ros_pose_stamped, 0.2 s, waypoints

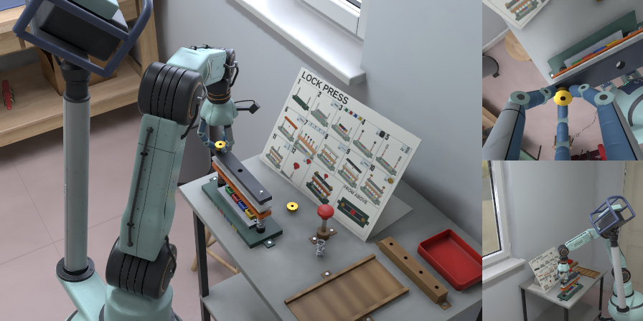R 341 259 965, 0 0 -100, -90 -44 0, 23, tips 0 -19 147, 17 10 147, -17 10 146. Base. Camera -353 -783 1990, 45 61 -65, 81 -59 0
pose: {position: {x: 0.3405, y: 0.2588, z: 0.9648}, orientation: {x: -0.848, y: 0.531, z: 0.000, w: 0.002}}
gripper: {position: 0.0234}
thumb: {thumb_x: 0.0000, thumb_y: -0.0189, thumb_z: 0.1467}
index: {index_x: 0.0172, index_y: 0.0100, index_z: 0.1467}
middle: {middle_x: -0.0175, middle_y: 0.0103, middle_z: 0.1462}
base: {forward: 0.0000, left: 0.0000, turn_left: 0.000}

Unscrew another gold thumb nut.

pose: {position: {x: 0.3408, y: 0.2574, z: 0.9658}, orientation: {x: -0.779, y: 0.627, z: 0.000, w: 0.002}}
gripper: {position: 0.0103}
thumb: {thumb_x: 0.0000, thumb_y: -0.0199, thumb_z: 0.1467}
index: {index_x: 0.0182, index_y: 0.0100, index_z: 0.1467}
middle: {middle_x: -0.0185, middle_y: 0.0103, middle_z: 0.1461}
